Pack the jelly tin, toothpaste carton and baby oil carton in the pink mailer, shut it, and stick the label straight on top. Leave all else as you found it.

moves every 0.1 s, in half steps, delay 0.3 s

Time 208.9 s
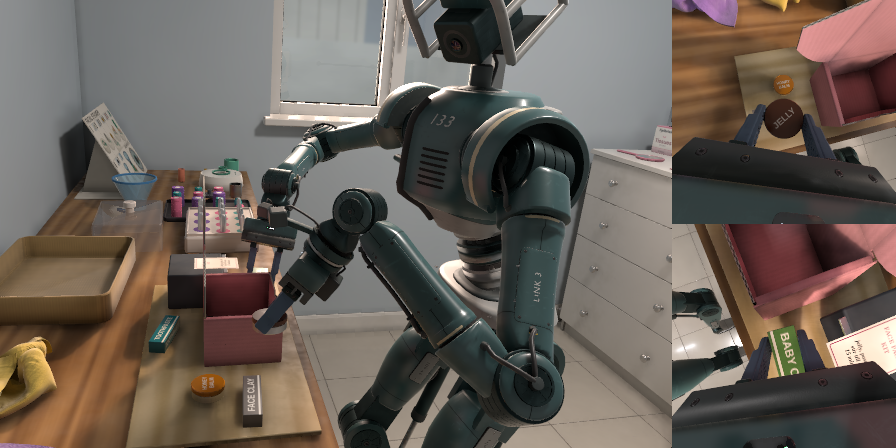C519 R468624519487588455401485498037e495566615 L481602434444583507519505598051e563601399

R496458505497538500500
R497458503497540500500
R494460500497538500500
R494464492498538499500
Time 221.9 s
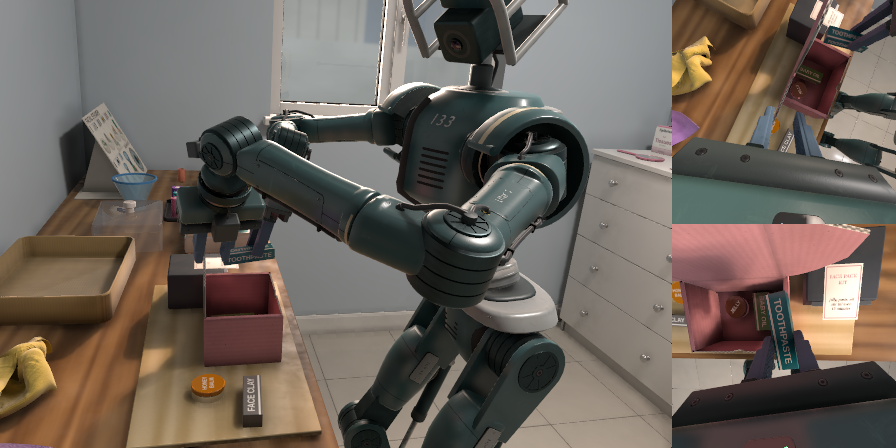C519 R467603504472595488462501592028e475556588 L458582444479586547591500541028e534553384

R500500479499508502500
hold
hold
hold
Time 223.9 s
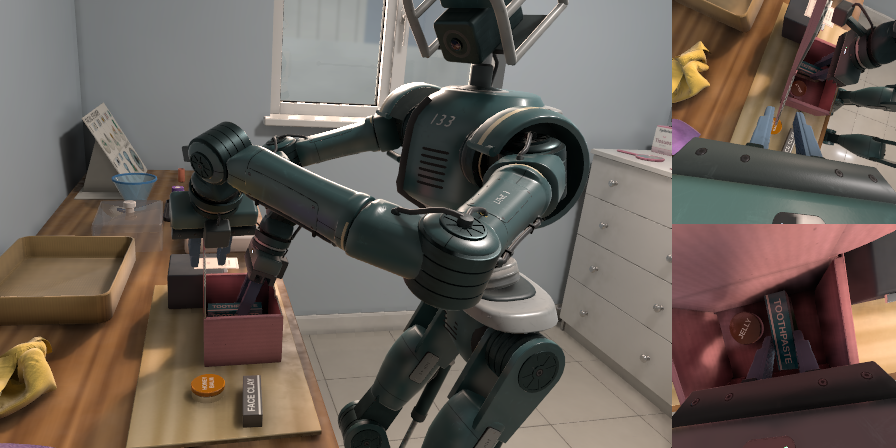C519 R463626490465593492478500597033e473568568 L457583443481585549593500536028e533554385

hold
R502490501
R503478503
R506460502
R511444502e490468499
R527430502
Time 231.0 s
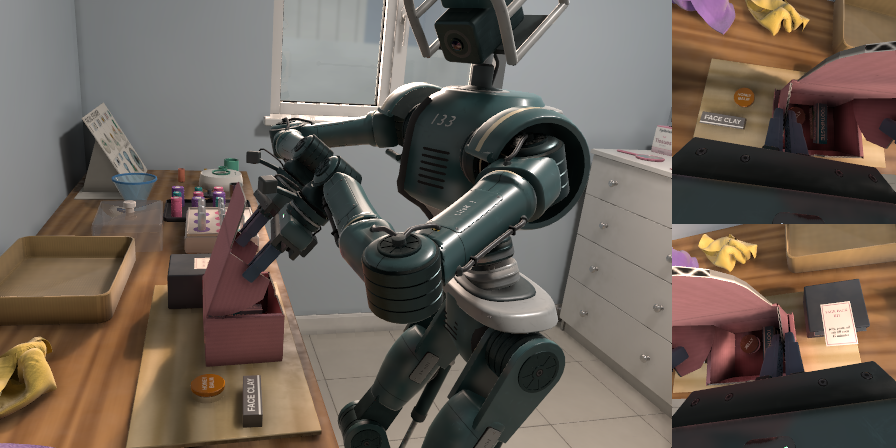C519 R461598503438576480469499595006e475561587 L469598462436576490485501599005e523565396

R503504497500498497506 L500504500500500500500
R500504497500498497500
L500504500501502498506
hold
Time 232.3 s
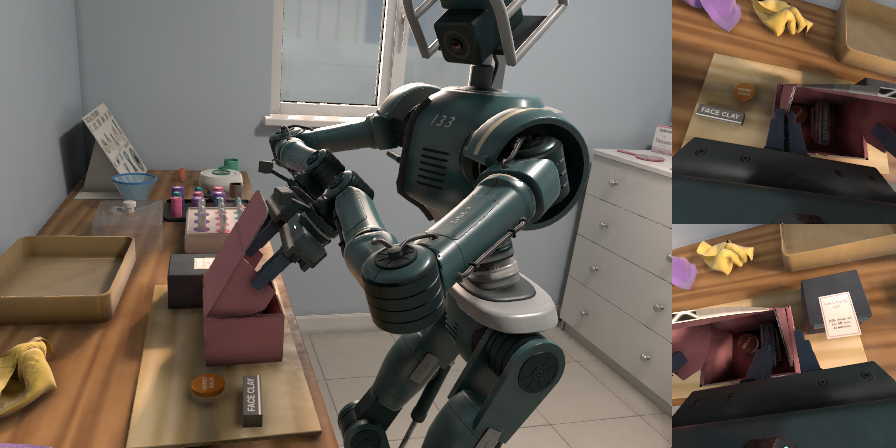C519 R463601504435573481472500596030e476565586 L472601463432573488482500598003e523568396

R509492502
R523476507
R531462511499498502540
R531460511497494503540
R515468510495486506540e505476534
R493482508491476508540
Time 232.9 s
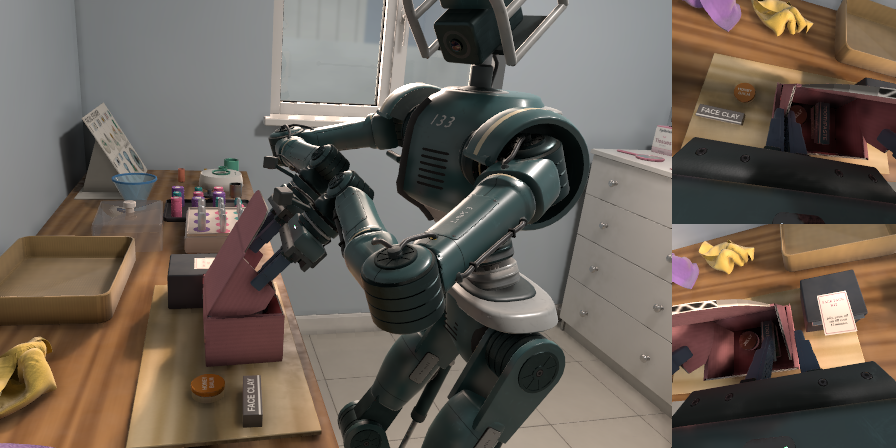C519 R466598505435573481472500596030e476564586 L472601463432573488482500598003e523568396

R479492506489468509540
R475498505488466511540
R472498505487464512500
R474500506487464512500
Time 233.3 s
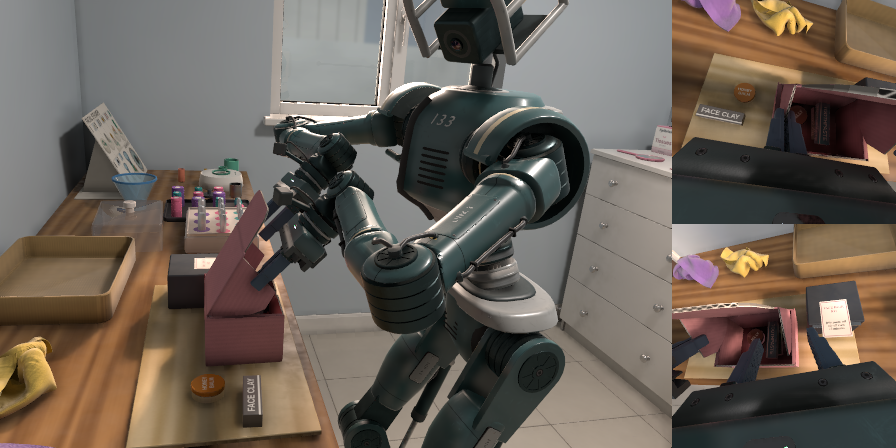C519 R467593507435569469460503591066e478560592 L472601463432573488482500598003e523568396

R474500506487464512500
R475500505487464512500
R476500503487464512500
R479500503488464514500
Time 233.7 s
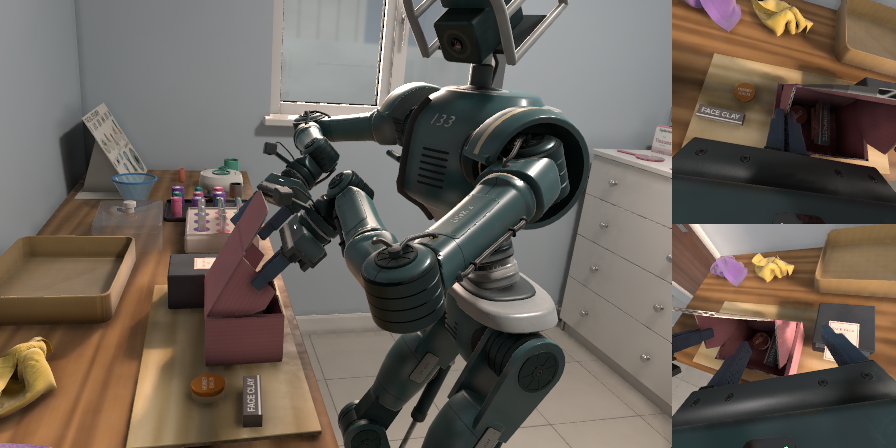C519 R462592508440560447438506578102e488558610 L472601463432573488482500598003e523568396

R485500503490464515500
R489500504491464516500
R493502502493464518500
R497504500494466519500
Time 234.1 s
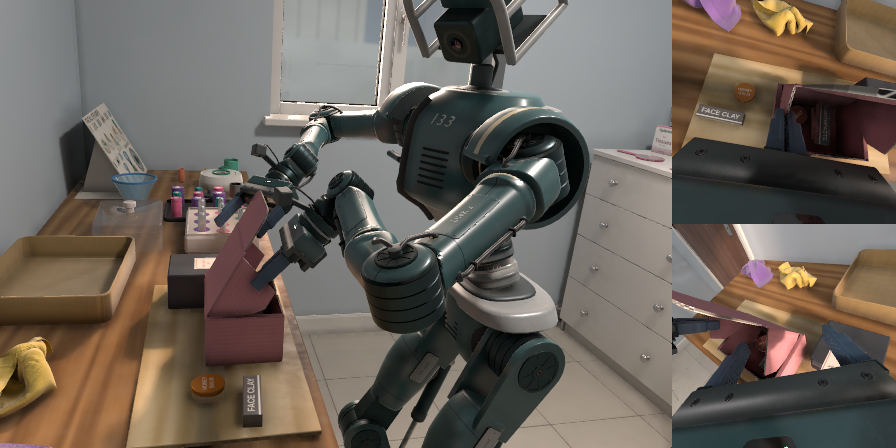C519 R457592509451549428419505559102e498555620 L472601463432573488482500598003e523568396

R503506500494466522500
R504508501498468524500
R507510501499468526500e478448483
R510512501500468524500e476458479
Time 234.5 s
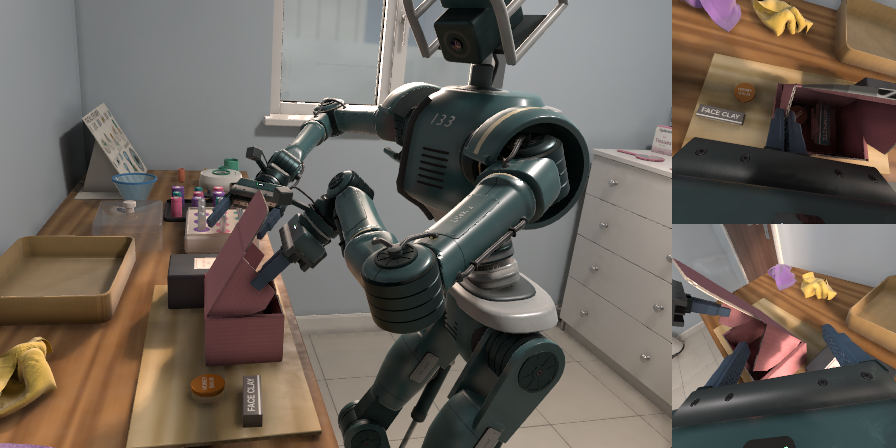C519 R456593509465540415407497537102e501550623 L472601463432573488482500598003e523568396

R511514502499468523500e480472483
R510512504499468523500e480482480
R509512502499468523500
R509510502499468523500
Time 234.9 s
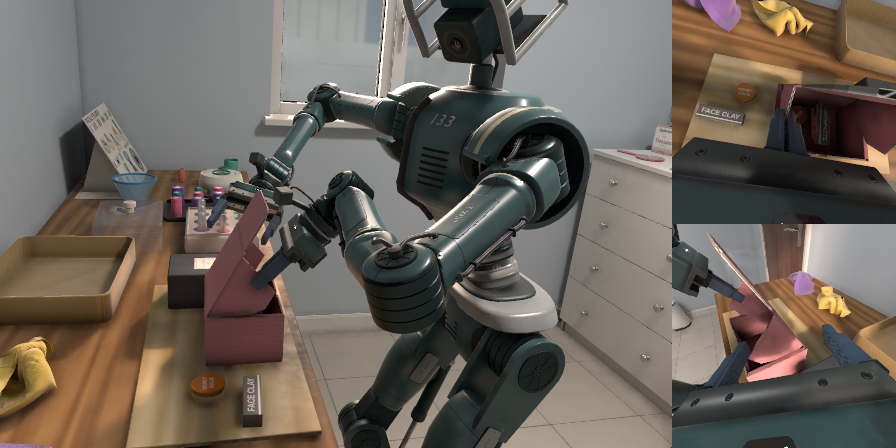C519 R458595510479534408403480515102e497541620 L472601463432573488482500598003e523568396

R510512501499468523500
R509512502499470523500
R507510504499476520500
R506508502500484513500
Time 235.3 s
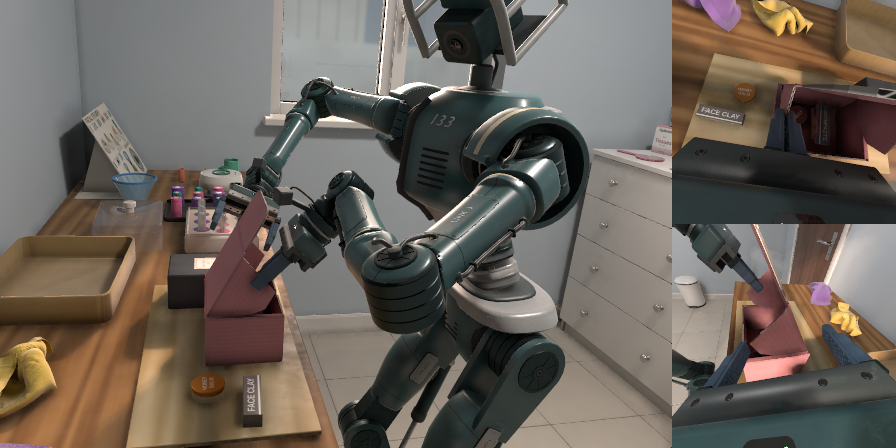C519 R460597510495530405407464493102e493538617 L472601463432573488482500598003e523568396

R503504500499490507500
hold
R500500500
hold
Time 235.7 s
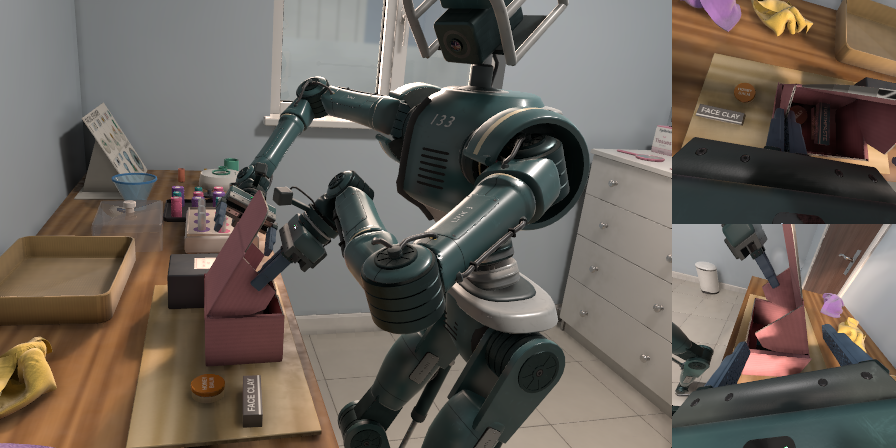C519 R461599511506530405415452479102e490537614 L472601463432573488482500598003e523568396

hold
R499502492
R502504483
R505510467
R507512456500502500490
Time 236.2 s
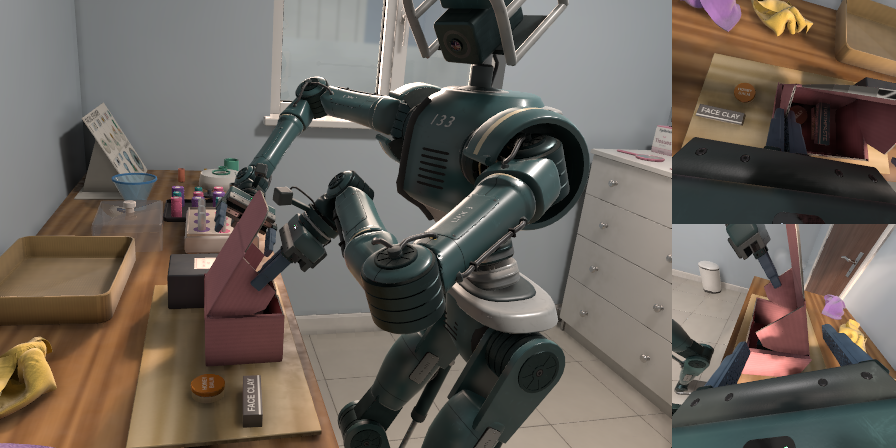C519 R461599511507530405415452479102e489537613 L472601463432573488482500598003e523568396

R507512456
R504510464
R503506479
hold
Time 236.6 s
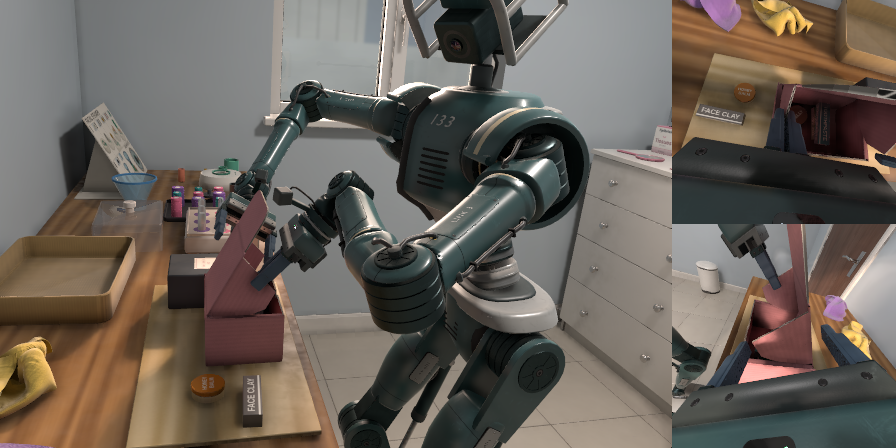C519 R462601503506530405415452479094e486540610 L472601463432573488482500598003e523568396

hold
R500500500500500500481
hold
hold
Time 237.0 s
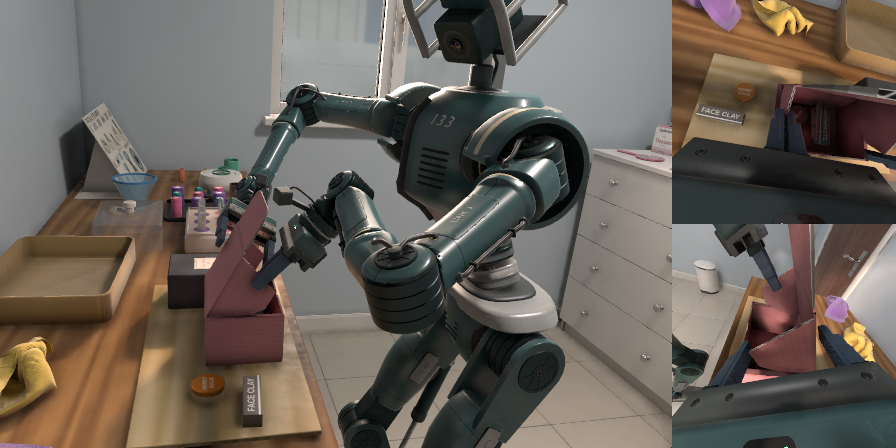C519 R463602500506530405415452479092e484542607 L472601463432573488482500598003e523568396

hold
hold
hold
R500500500500500500504 L500502500501502498527
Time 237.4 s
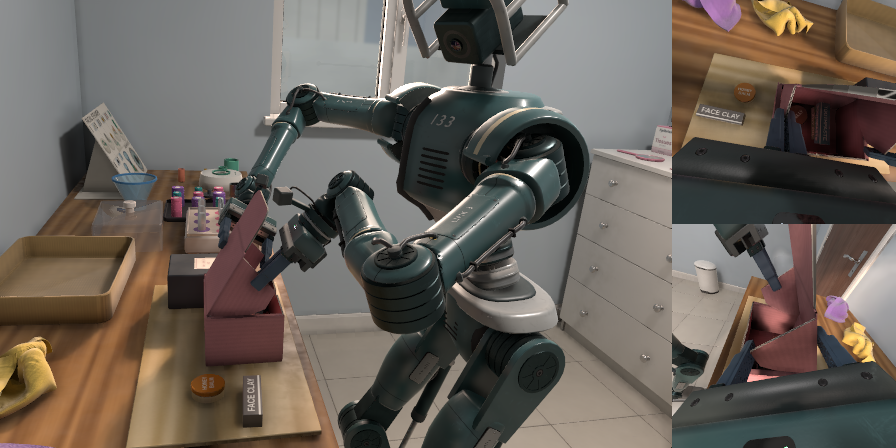C519 R463602500506530405415452479080e484542607 L472601463433573488482500598003e523568396

hold
L498502499500500500500
hold
L500500500
hold
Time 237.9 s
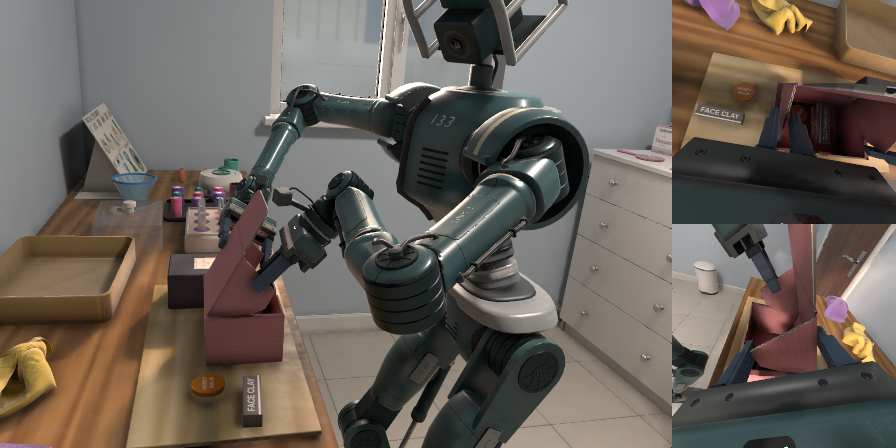C519 R463602500506529405415452480080e484542607 L472601463433573488482499598020e524568396

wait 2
L509490502
L523474504
L533460499498504499540e495470493
L530458484497508497540e509458474
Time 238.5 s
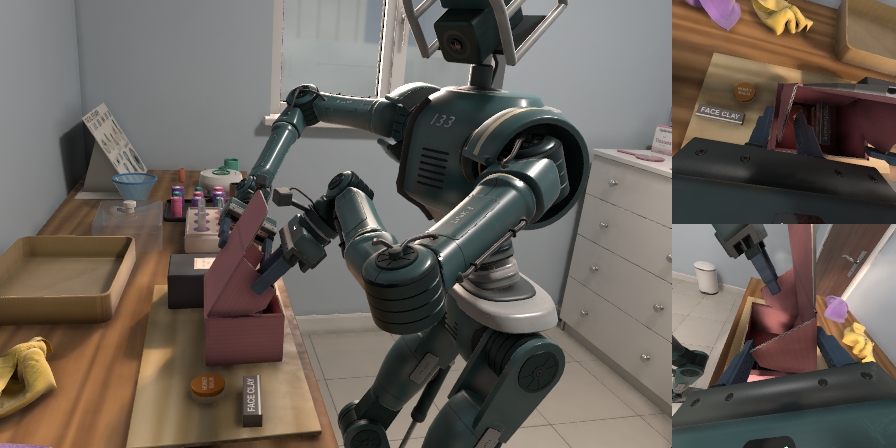C519 R463602500506529405415452480080e484542607 L472601462433573488482500598030e524568396

L513464461497516495540
L490478436497526492533
L475484425495534490500
L470484434495538490500
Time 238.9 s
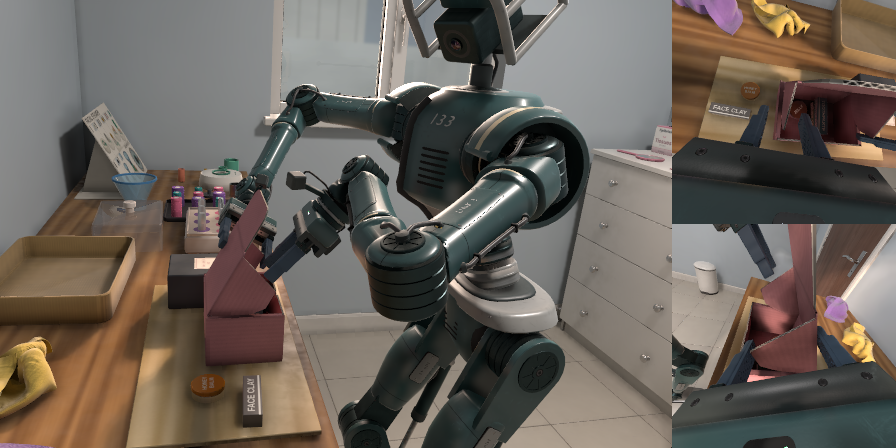C519 R463602500506529405415452480080e484542607 L478593461433574490486501599047e524563394

L469478460498540493500
L470474482498540496500
L473474498497540497500
L473472503497540497500
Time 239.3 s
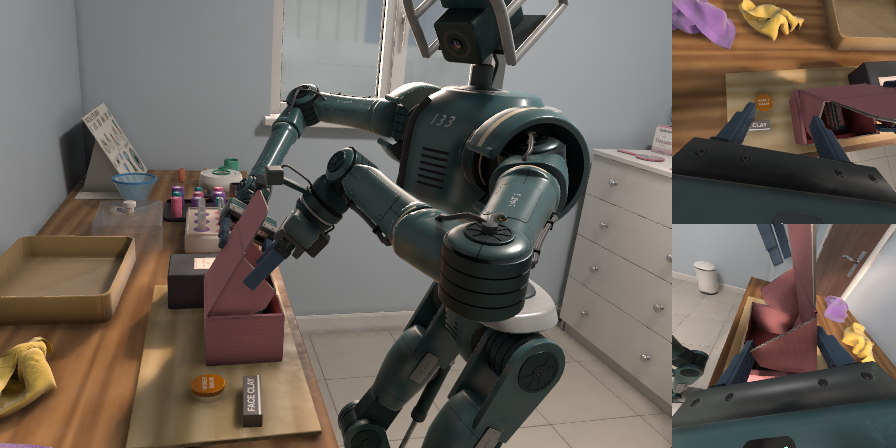C519 R463602500506529405415452480080e484542607 L473589447438578504511504599076e541555380

L475472505500540497500
L476472506500540497500
L476472506498540499500
L478472507498540499500
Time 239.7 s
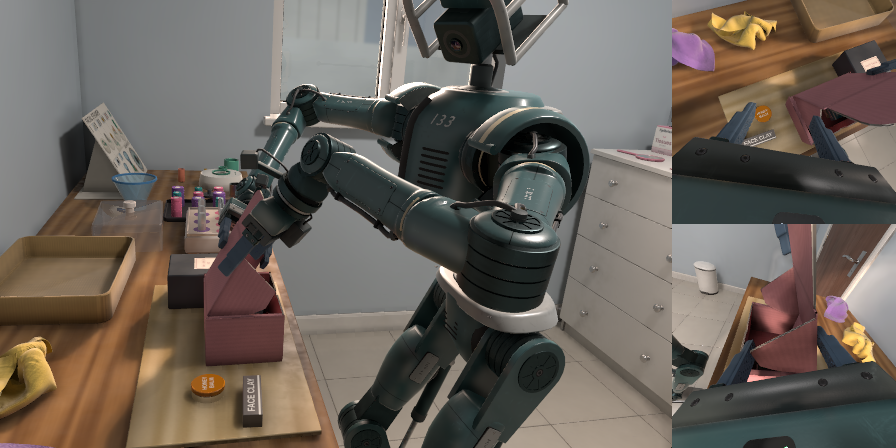C519 R463602500506529405415452480080e484542607 L467584446443580520539504592076e545551378

L478474510498540499500
L480476517500542497500
L485478524498542496500
L488480532498540496500
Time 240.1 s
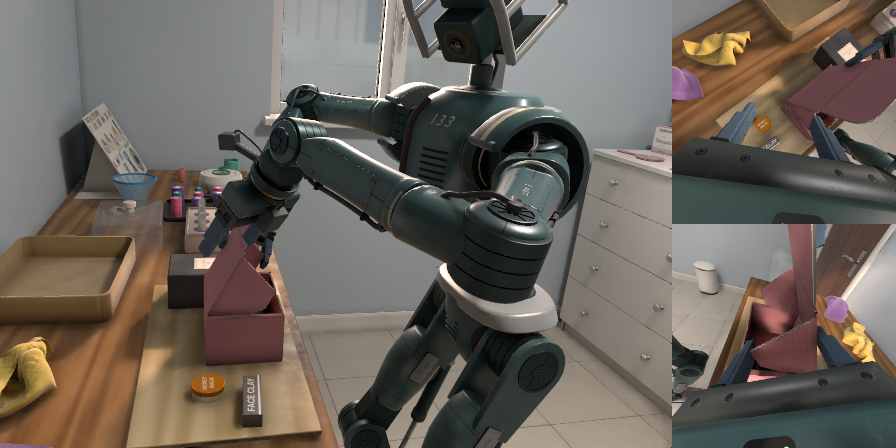C519 R463602500506529405415452480080e484542607 L462578448452581535563504577076e543549379

L492484540498540499500
L494488547500540497500
L497488553500540497500e449490535
L497490556500538497500
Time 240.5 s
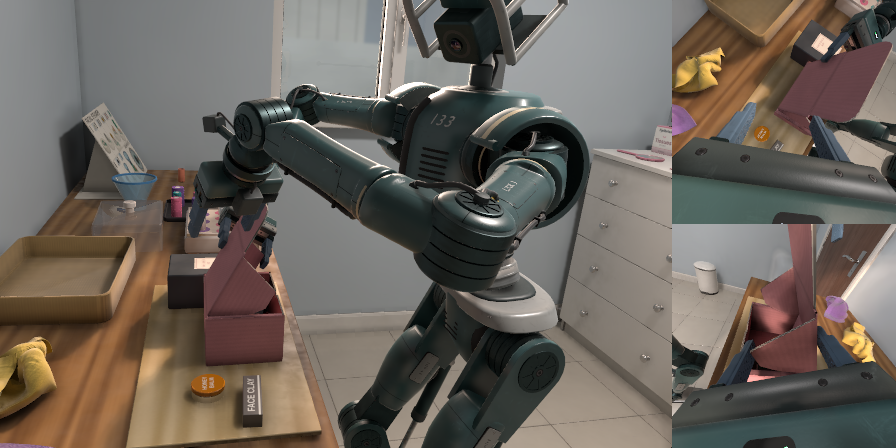C519 R463602500506529405415452480080e484542607 L459573453467582547583502555076e535548383

L497494561500530497500
L496498568500520497500
L500504571500512500500
L509512566
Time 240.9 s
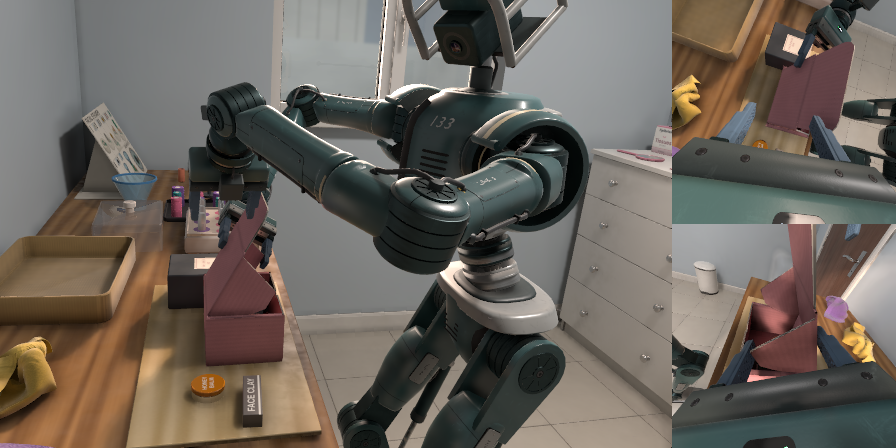C519 R463602500506529405415452480080e484542607 L458571465483583554595500530076e525547389

L521522550
L531530532
L534540519
L534548513
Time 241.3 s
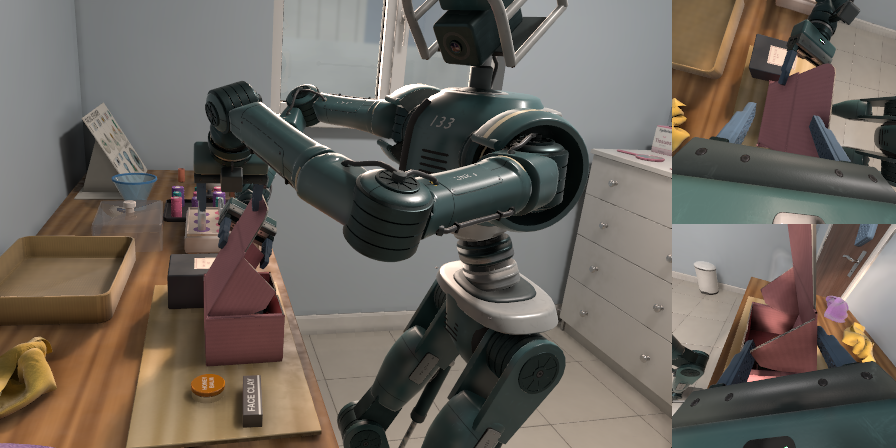C519 R463602500506529405415452480080e484542607 L459572479487583555597500522076e517547397

L526554509
L519558506
L509558502
L500560500
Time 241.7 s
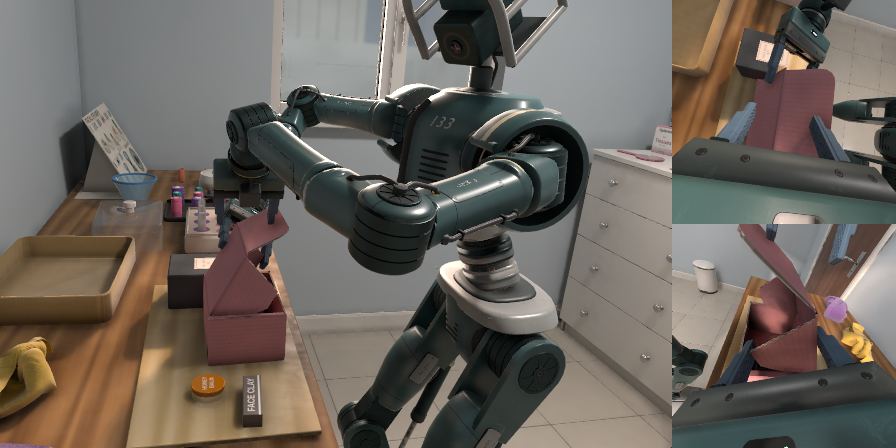C519 R463602500506529405415451480080e484542607 L465580482487583555597500523076e518550396

L490554496500500500482
L481544494499500502500
L481532494
L485520495499498504500
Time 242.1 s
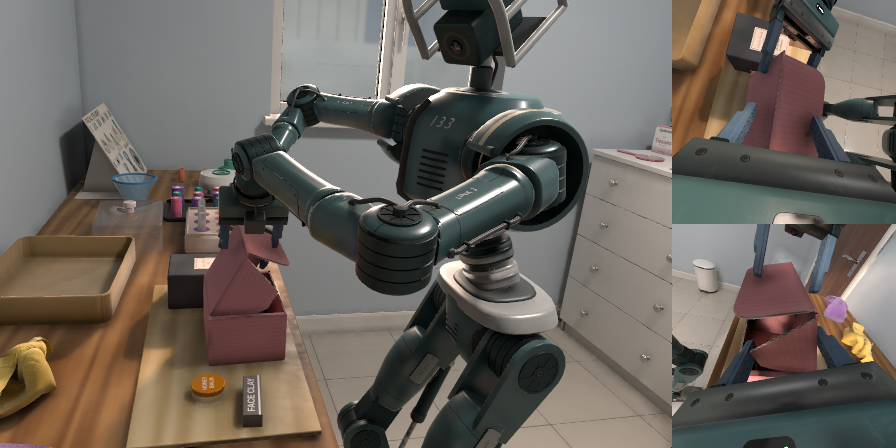C519 R463602500506530405415451480080e484542607 L466592483487583555597500523075e520556395

L491516498499498504500
L494510498499500504500
hold
L497504497
